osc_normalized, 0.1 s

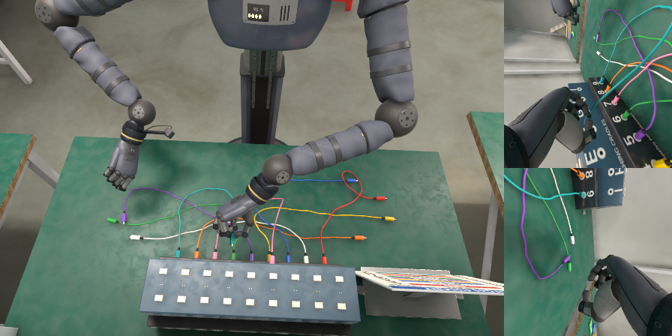R 368 -432 910, 16 -67 -72, 97 24 -1, 10, tips 17 29 106, 18 65 108, 7 43 74, -10 40 66, -21 39 60. L 552 -77 953, 69 -1 -72, 3 100 1, 2, tips 18 -35 107, 19 -58 108, 7 -45 62, -11 -44 55, -22 -42 50. Base. Camera 791 -37 1760, -49 1 -87, -2 100 2

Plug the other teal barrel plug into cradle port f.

[0.000, 0.000, 0.000, 0.000, 0.000, 0.000, 0.80, 0.000, 0.000, 0.000, 0.000, 0.000, 0.000, 0.000, 0.000, 0.000, 0.000, 0.000, 0.000, 0.000, 0.000, 0.000, 0.020, 0.003, -0.032, -0.005, -0.026, -0.004, 0.99, 0.000, 0.000, 0.000, 0.000, 0.000, 0.000, 0.000, 0.000, 0.000, 0.000, 0.000, 0.000, 0.000, 0.000, 0.000, 0.000, 0.000, 0.000]
